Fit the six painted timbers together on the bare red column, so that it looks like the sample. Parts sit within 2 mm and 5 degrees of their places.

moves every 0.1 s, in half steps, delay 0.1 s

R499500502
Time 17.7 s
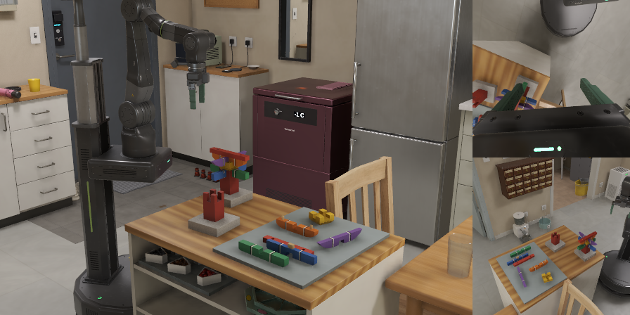C517 R462612802500600500521500598110e400525865

B499499501
B498495502
B496490504
B495484506
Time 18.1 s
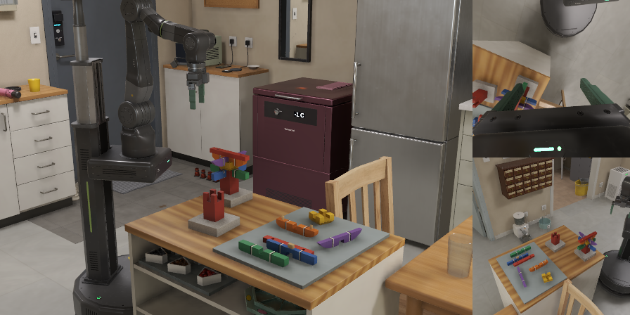C517 R462612802500600500521500598110e400525864

B493479509
B491475511
B489470513
B487466514
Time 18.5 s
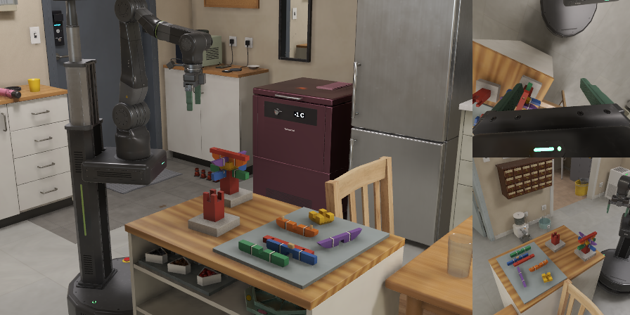C517 R459612795500600500518500598110e395525857

B486461516
B485457518
B484453520
B482449522
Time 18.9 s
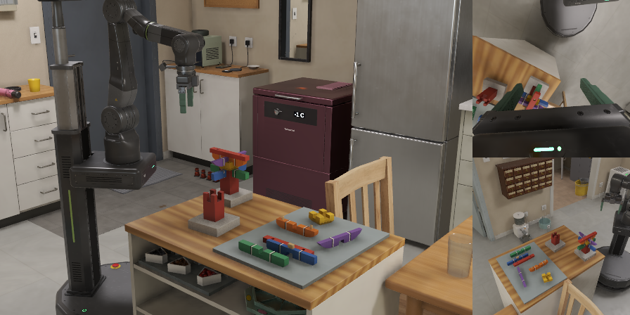C517 R453612784500600500513500599110e387525843

B481446523
B480443524
B479440525
B478437527
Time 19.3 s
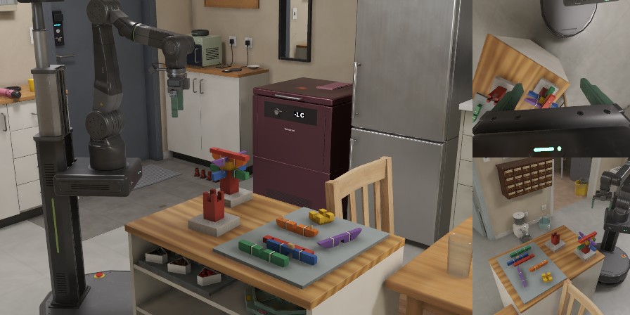C517 R446612767500600500506500600110e376525822

B477435528
B477433528
B477432528
B476431529
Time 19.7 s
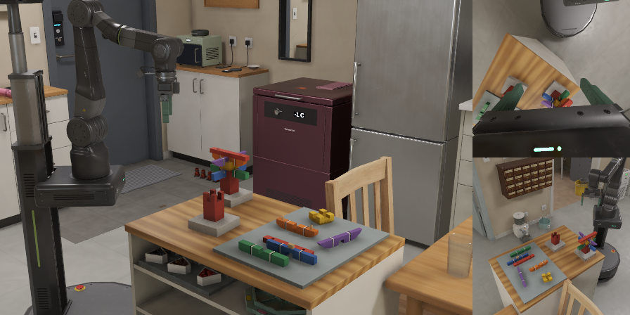C517 R439612744500600500496500600110e363525789

B476430530
B476429530
B476429529
B476430529
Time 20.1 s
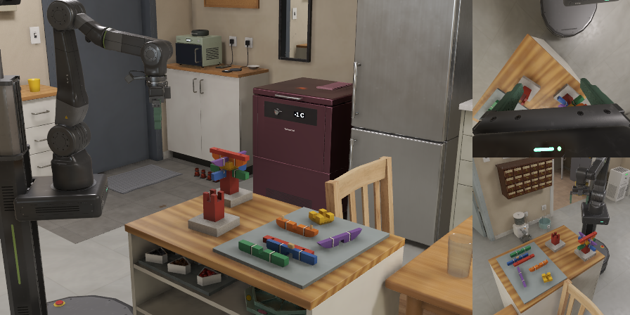C517 R434612722500600500487500599110e355525760

B476431529
B477433529
B477434528
B478436527
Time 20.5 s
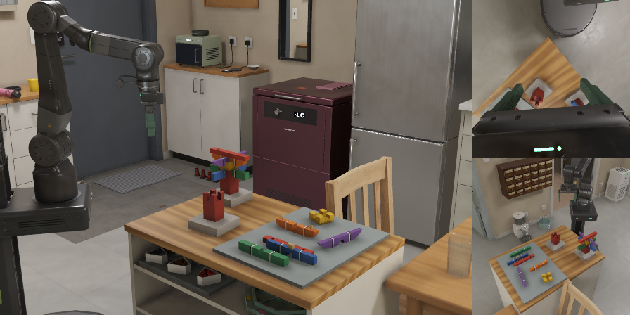C517 R431612703500600500480500598110e350525738

B478437526
B479440525
B480443524
B482447523
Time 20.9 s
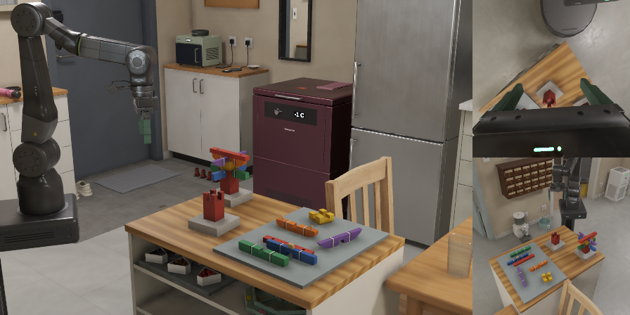C517 R430612683500600500472500596110e346525711

B483450522
B484454520
B484458518
B486462516
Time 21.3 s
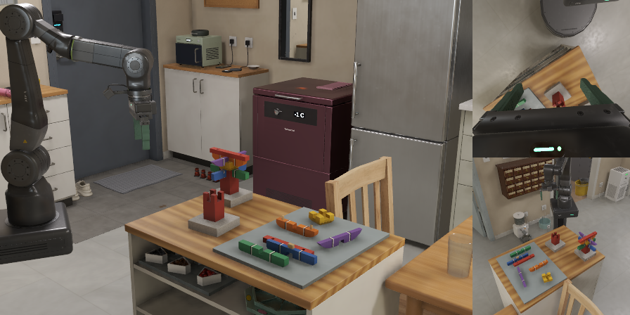C517 R431612666500600500465500594110e345525685

B488466514
B490471512
B491476510
B493481508
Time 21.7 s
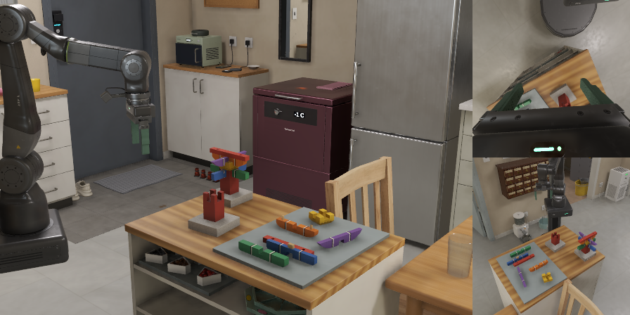C517 R431612657500600500462500593110e345525675

B495486506
B497491504
hold
B500496501
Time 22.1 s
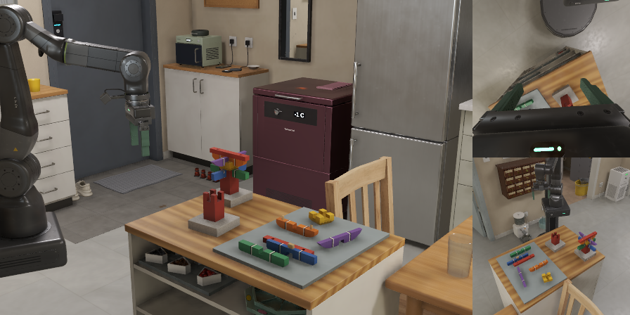C517 R432612653500600500461500592110e345525668

B503490503
B506481506
B510473509
B512465512
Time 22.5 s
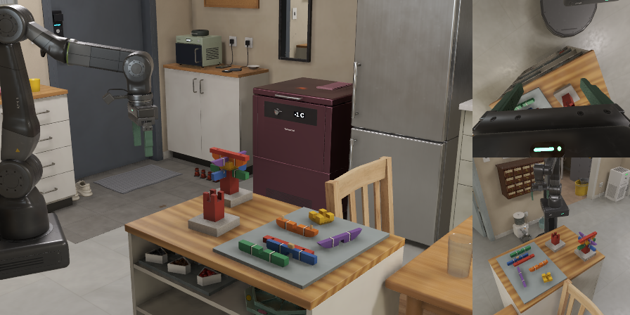C517 R435612650500600500459500591110e348525665

B515458514
B517451516
B519446518
B520442519
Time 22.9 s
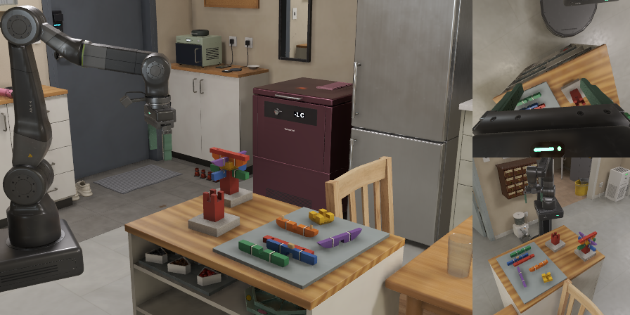C517 R450612640500600500455500589110e360525652

B522439520
B523436521
B524434522
B524434522
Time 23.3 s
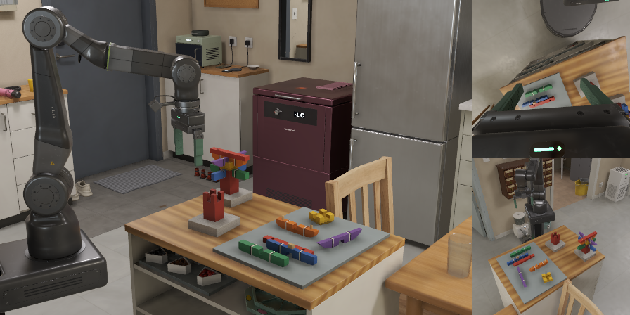C517 R471612627500600500450500587110e380525634

B523435522
B522437521
B521440520
B520444519
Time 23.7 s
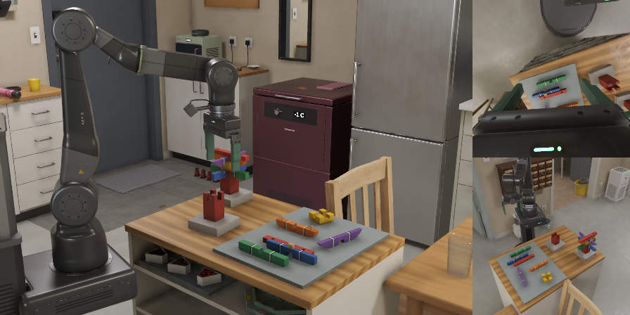C517 R493612615500600500444500583110e403525616

B518448517
B516454515
R497498501 B514461513
B511469510
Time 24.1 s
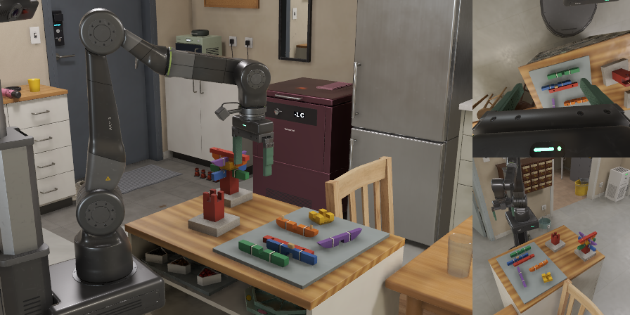C517 R512612607500600500440500580110e422525603

B508477508
B505485505
B502493502
hold
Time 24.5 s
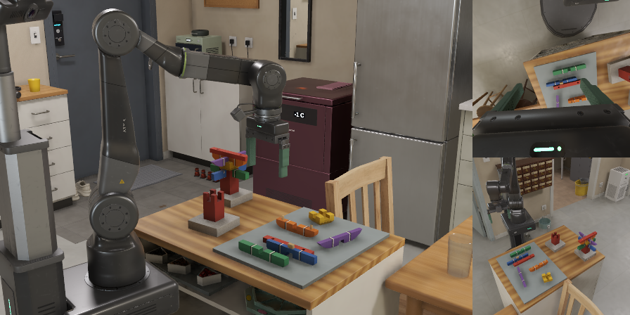C517 R519612604500600500439500579110e431525597

hold
hold
hold
R499518502500506500460
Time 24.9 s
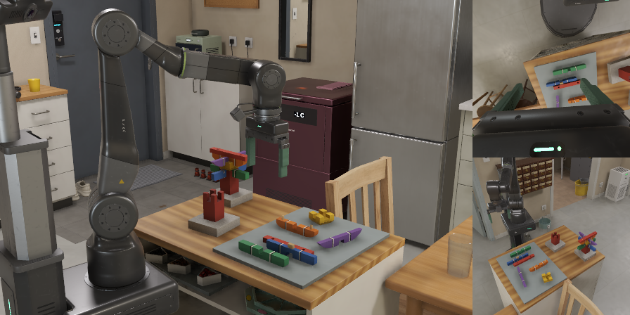C517 R519612604500600500439500579110e431525597

R500538504500514500460
R501552507500522500460
R501556509500530500500
R502552512500536500460
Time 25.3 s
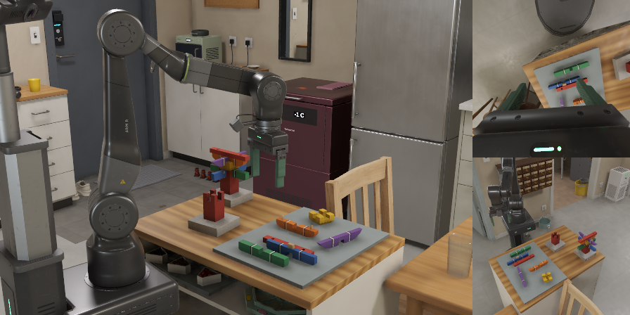C517 R519621605500600500449500586085e434526598

R502550512500538500468
R502546512500538500500
R502544512501536498500
R503542510501536498500
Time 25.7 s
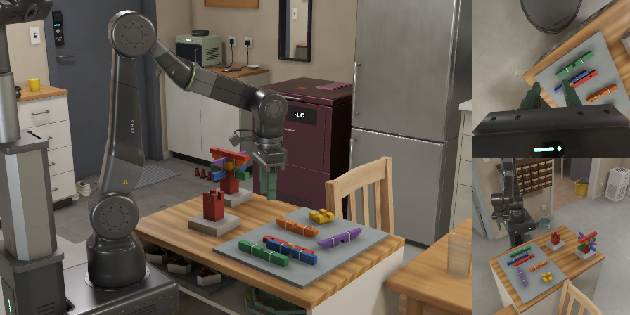C517 R520632608499600500475500597042e440527600

R503542510500538500500
R502542512500538500500
R502542512500536500500
R500540511500536500500
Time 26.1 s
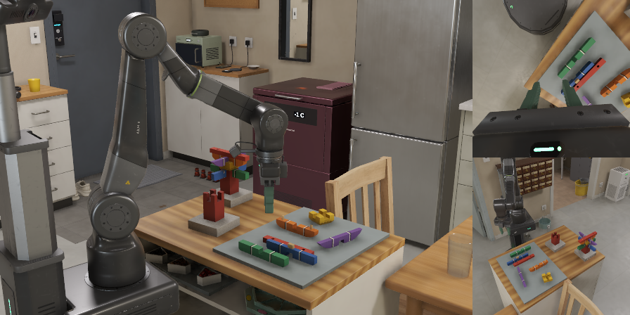C517 R521642610500600500507500600042e447528603

R501540509500536500500
R503542510501536498500
R502542512501538498500
R502544512500538500500
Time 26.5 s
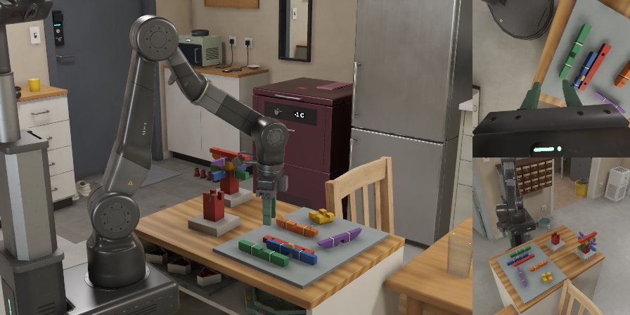C517 R521651612500600500531500595042e452530605

R502546512500536500500
R503548510500536500500
R501550509500536500500
R501550509500532500500
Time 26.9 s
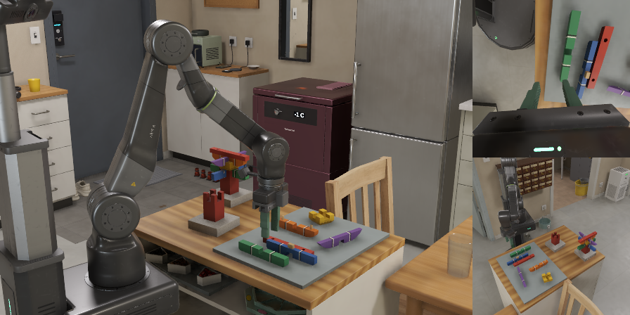C517 R522661614499600500556500583042e460533608

R501548507501526498500
R500542504501518498500
R498534504500510500500
R497520501500504500500
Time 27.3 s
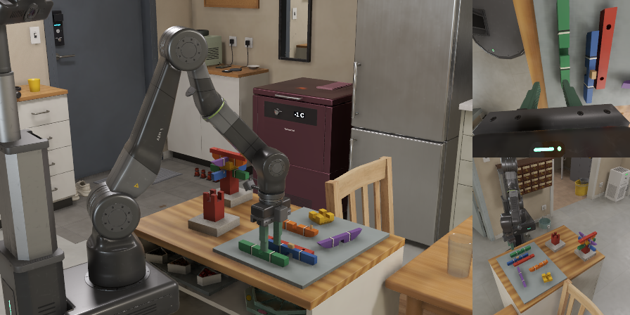C517 R522671616500600500570500572042e468537612

hold
hold
hold
hold
hold
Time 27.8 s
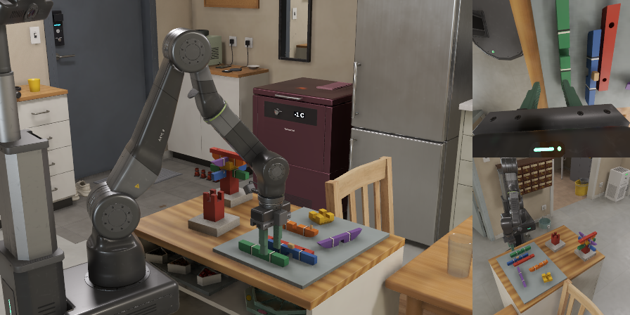C517 R522673616500600500570500571042e470538613

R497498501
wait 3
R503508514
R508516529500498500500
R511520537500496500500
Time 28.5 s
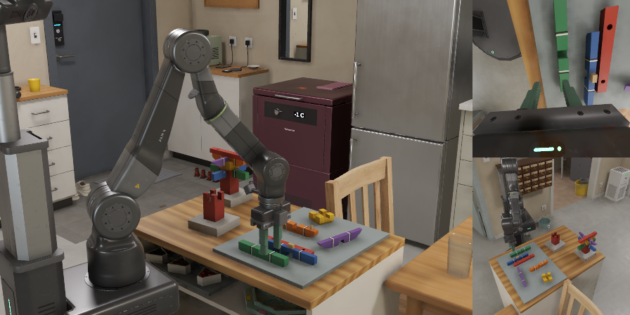C517 R523674618500600500570500571042e470538614

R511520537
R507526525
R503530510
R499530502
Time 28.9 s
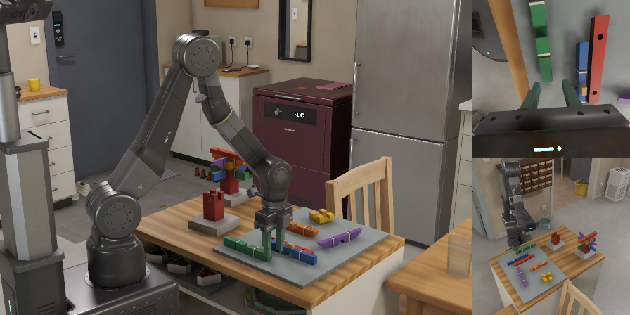C517 R525680624500600500569500572042e475542619

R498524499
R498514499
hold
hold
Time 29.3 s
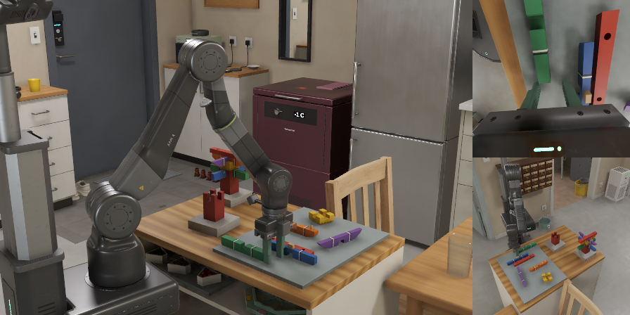C517 R525684625500600500569500572042e479545621

hold
R496478500500498500500
R493458501
R483450510
R467456521
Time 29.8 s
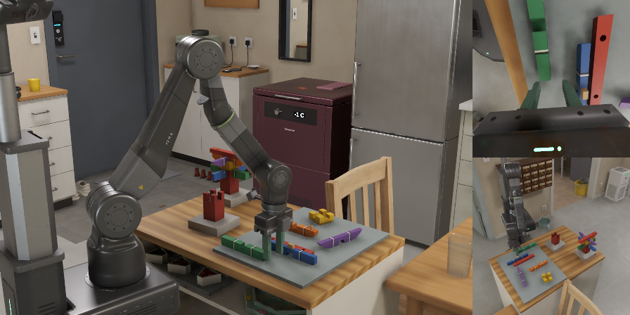C517 R524678625500600500568500573042e473541619

R453470530
R447488534
R458502528
R471506518
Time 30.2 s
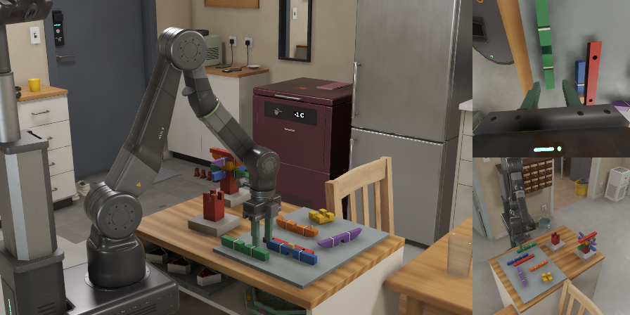C517 R516673631500600500568500573042e466537620

R484504508
hold
R500500500
hold
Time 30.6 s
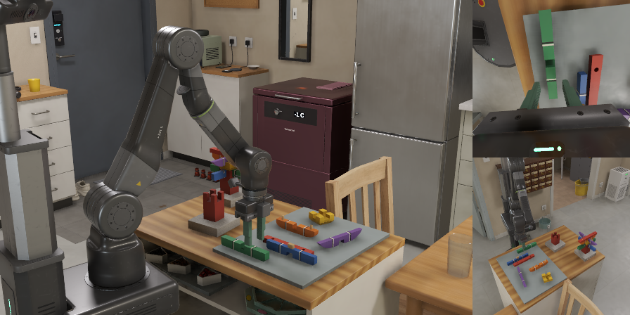C517 R512674633500600500568500573042e464537622

hold
hold
R498512499
R498526499
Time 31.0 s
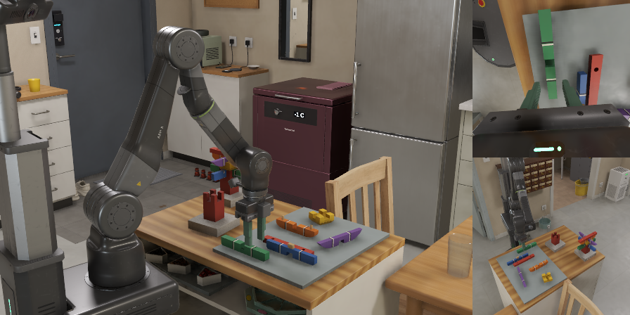C517 R512675633500600500568500573042e464537622

R500534500
R500534500
R499528497
R497520497
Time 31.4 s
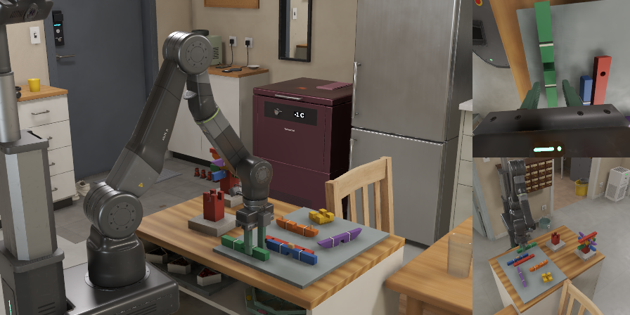C517 R512682633500600500568500573042e470541625

R496510498
hold
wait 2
R498498499500500500467
hold
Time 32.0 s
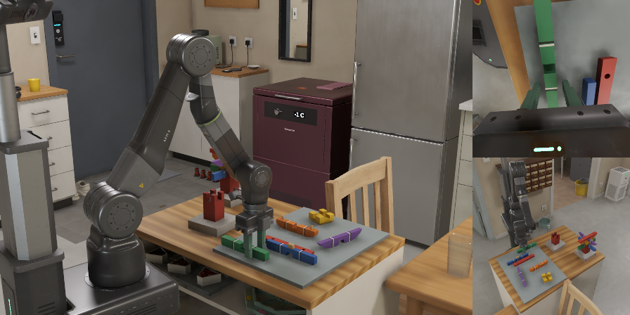C517 R512684633500600500568500573042e472542626

R500500500
hold
hold
hold
